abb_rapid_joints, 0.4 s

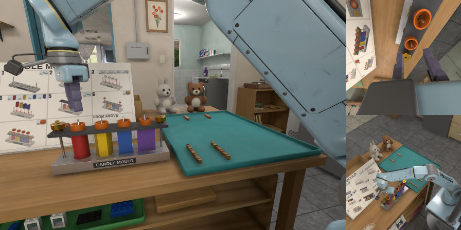R joints -60 36 -15 66 -20 96 77, 423 462 158, -1 0 -100, -87 -49 1, 39. Torso joints 350. Base. Camera -26 321 232, 94 -23 -25, -24 -97 -1
MoveAbsJ [-59.8,35.5,-15.1,65.8,-20.0,96.3,77.1], vmax, fine, tool0;
g_MoveTo 38.7;
Set_torso [349.8];
Set_base [0.0,0.0,0.0];

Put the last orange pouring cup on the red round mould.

MoveAbsJ [-59.4,35.4,-15.3,59.4,-24.0,105.1,73.6], vmax, fine, tool0;
g_MoveTo 71.6;
Set_base [0.0,-0.2,0.0];
